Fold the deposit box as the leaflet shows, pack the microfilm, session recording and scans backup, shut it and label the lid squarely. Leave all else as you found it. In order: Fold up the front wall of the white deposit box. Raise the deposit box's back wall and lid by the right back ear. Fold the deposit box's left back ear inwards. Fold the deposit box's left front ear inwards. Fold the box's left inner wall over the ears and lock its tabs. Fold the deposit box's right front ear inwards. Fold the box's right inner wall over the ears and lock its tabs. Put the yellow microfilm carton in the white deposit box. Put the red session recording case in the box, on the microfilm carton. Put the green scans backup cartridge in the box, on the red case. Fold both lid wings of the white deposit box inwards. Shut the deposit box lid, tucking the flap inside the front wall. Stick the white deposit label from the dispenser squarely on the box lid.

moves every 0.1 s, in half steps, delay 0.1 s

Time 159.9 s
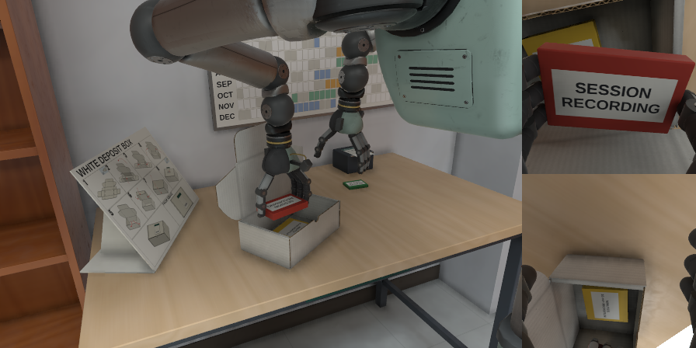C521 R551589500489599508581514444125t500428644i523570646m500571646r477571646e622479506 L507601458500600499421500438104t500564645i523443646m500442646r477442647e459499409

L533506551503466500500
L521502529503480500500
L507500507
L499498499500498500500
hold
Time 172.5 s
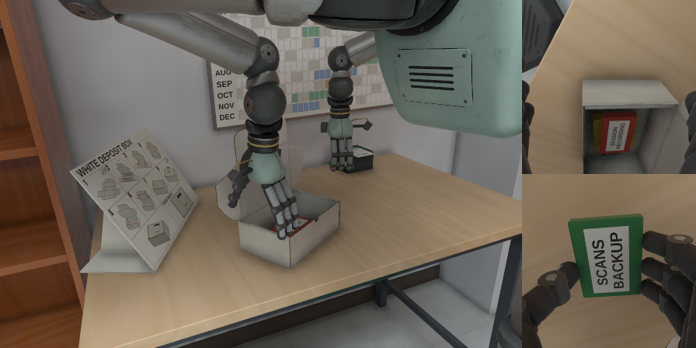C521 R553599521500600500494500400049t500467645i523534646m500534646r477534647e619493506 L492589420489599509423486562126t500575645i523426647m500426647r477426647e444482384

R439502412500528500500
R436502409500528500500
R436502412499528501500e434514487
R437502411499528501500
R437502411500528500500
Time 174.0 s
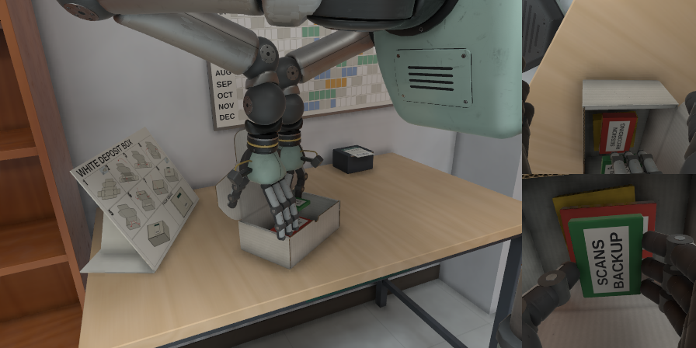C521 R512601465500600499437500422049t500467645i523534646m500534646r477534647e575501491 L492589420489599509423486562126t500575645i523426647m500426647r477426647e444482384

hold
R502514496
R504540496
R507556496
R506552497
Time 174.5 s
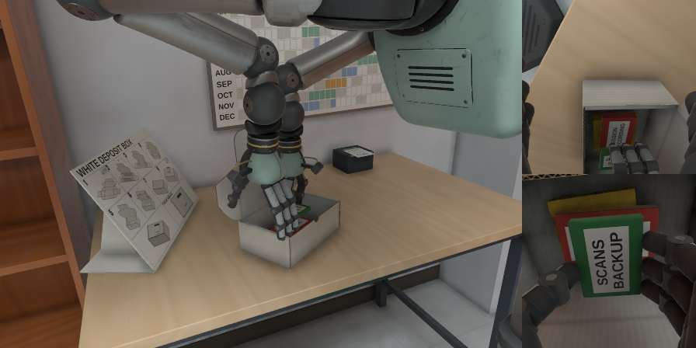C521 R513607465500600499437500422049t500467645i523534646m500534646r477534647e574503490 L492589420489599509423486562126t500575645i523426647m500426647r477426647e444482384

R506540497501498501500
R506528497
R504518499
R501514499m500495500r500493499
R501510499t500505499i500497500m500497500r500497499
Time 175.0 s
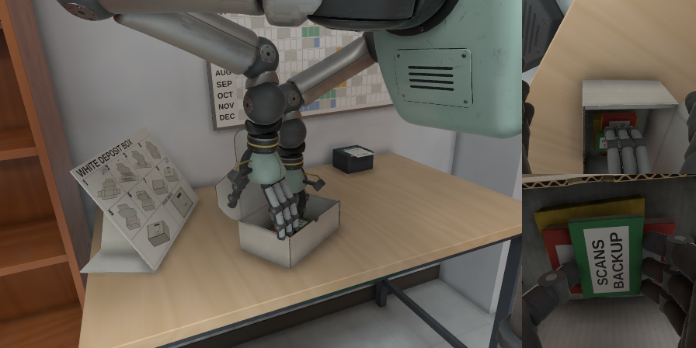C521 R513616464500600500438500422049t500467645i523534646m500534646r477534647e574510488 L492589420489599509423486562126t500575645i523426647m500426647r477426647e444482384

R503506500t500501500i500500501m500500499r500500501
Rt500499500i500501500m500501500r500501500
Ri500501500m500501500r500501500
Rt500499500i500502500m500501500r500502500
Rt500499500i500502500m500502500r500502500
Rt500494500i500507500m500506500r500506500
Rt500489500i500511500m500511500r500511500
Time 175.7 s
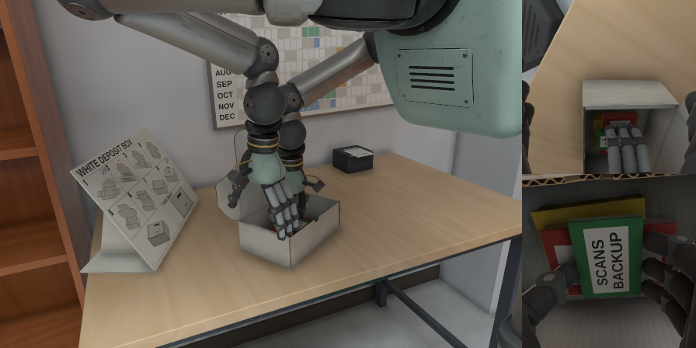C521 R513617464500600500438499422053t500465645i523535646m500535646r477535646e574510488 L492589420489599509423486562126t500575645i523426647m500426647r477426647e444482384

Rt500484500i500516500m500515500r500516500
Rt500484500i500516500m500515500r500515500
Rt500487499i500513500m500512500r500512500
Rr500508500
Rt500499500i500501500m500501500r500502500
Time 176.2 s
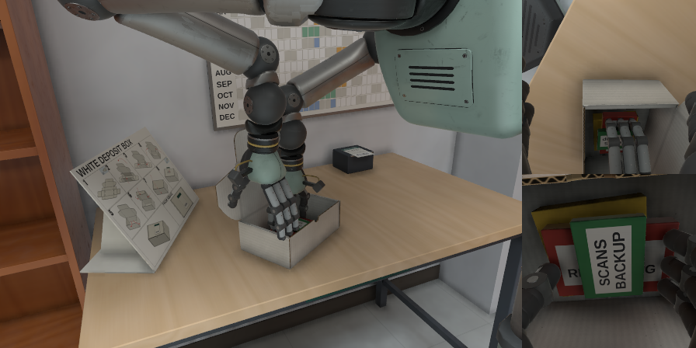C521 R513617465499600499438499422086t500448644i523552646m500552646r477551646e574510488 L492589420489599509423486562126t500575645i523426647m500426647r477426647e444482384

Rt500505501i500498501m500498501r500499501
Rt500511501i500494501m500494501r500495501
Rt500515501i500492501m500492501r500492501
Rt500513499i500492500
R506498497t500512499
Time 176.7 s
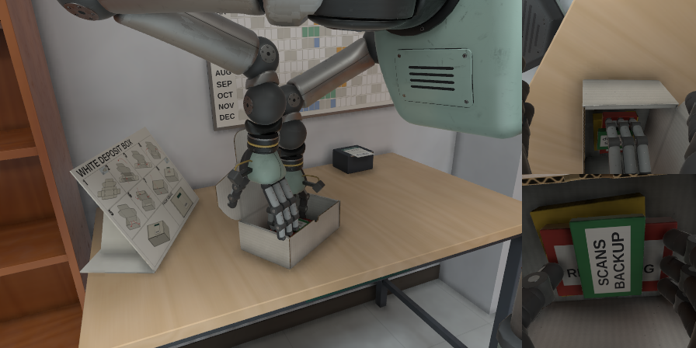C521 R513617465499600499438499422080t500452645i523550647m500550647r477549647e574510488 L492589420489599509423486562126t500575645i523426647m500426647r477426647e444482384

R504468496t500506500i500498500m500497500r500497500
R502432496t500495501i500504501m500503500r500503500
R500410500t500487500i500507500m500507499r500507499
R503416500t500487500i500506500m500506500r500507500e500440511
R503446500m500504500e493452504
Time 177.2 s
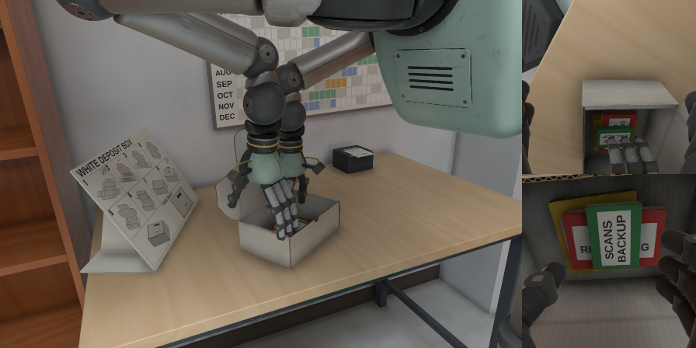C521 R513603464499600500438499422081t500451645i523550647m500550647r477550647e575504491 L492589420489599509423486562126t500575645i523426647m500426647r477426647e444482384

R504482499r500502500
hold
Rt500499500
hold
hold
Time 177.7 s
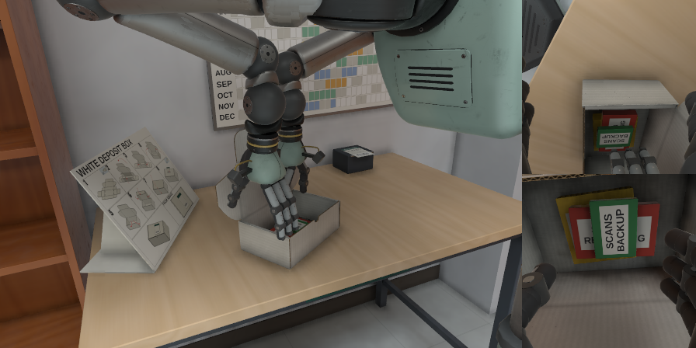C521 R513599464500600500438500422090t500446645i523552647m500553647r477553647e575498491 L492589420489599509423486562126t500575645i523426647m500426647r477426647e444482384

hold
R506500500
hold
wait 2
B500497505
B498489518
